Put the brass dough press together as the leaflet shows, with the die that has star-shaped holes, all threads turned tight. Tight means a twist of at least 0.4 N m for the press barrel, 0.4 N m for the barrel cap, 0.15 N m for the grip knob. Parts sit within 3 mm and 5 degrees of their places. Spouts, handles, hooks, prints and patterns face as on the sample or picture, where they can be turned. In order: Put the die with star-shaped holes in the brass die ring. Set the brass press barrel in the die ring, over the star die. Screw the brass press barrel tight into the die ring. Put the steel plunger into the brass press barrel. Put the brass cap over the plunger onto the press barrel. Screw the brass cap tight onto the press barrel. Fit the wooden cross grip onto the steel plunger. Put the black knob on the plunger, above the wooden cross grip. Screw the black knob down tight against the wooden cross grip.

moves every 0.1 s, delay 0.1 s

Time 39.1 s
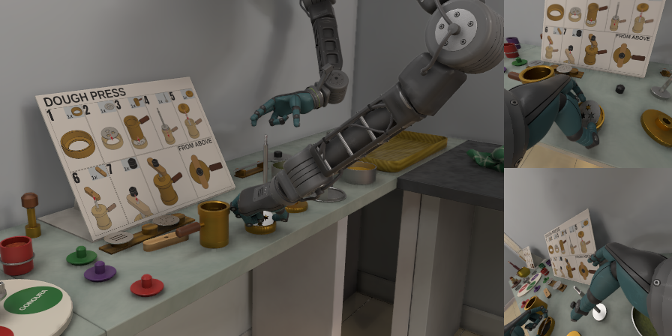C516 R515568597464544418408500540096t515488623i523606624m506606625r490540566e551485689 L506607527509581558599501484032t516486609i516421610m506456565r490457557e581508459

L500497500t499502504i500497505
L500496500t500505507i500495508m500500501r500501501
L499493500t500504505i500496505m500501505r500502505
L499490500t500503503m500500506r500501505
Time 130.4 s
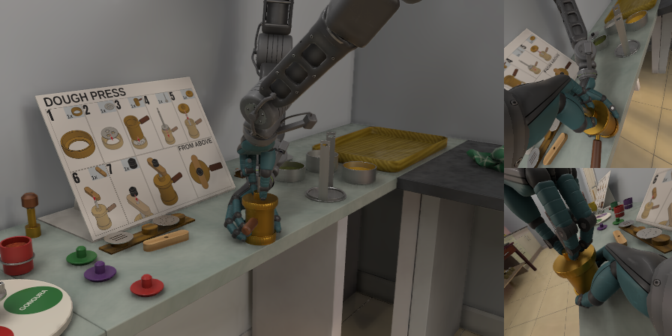C516 R505607511535558426410499456057t516510625i523579625m506585625r490543556e516527628 L506586513500600499507499400017t517470624i524439625m505439624r489457555e545481432

L499502501501549499500
L500502500501553499500
L500502500501556500500t499475491i498514495m501508497
L500502500500557500500
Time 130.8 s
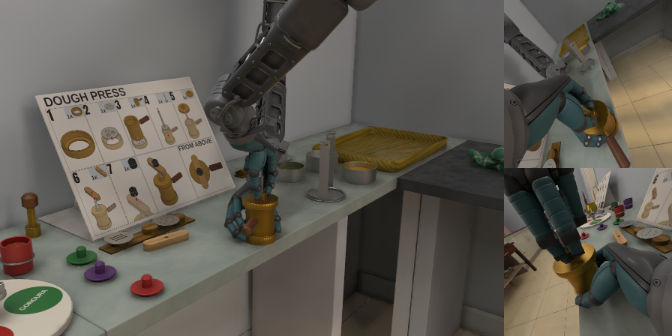C516 R505607511535558426410499456057t516509625i523579625m506585625r490543556e516527628 L506586513499600500439500421017t517470624i524439625m505439624r489457555e530484438

L500502500500557499500e455507527
L499502500499557499500
Rt502528495i499492499 L499502500499557499500
L500502500500557500500e462502532
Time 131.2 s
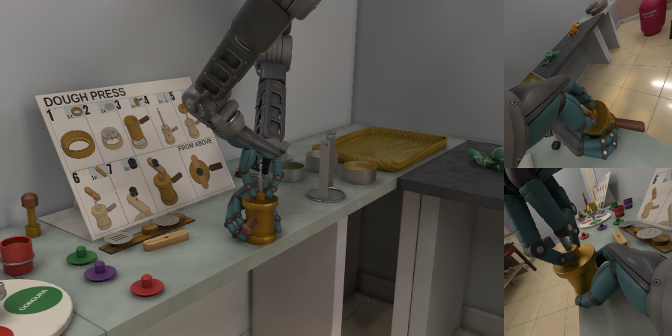C516 R505607511535558426410499456057t516509625i523579625m506585625r490543556e516527628 L506587513500600500402500480017t516470624i525439625m506438624r489457555e517486446

L499502500500556500500
L499502500499556500500
L499502500499557500500
L499502500499557500500e473494530
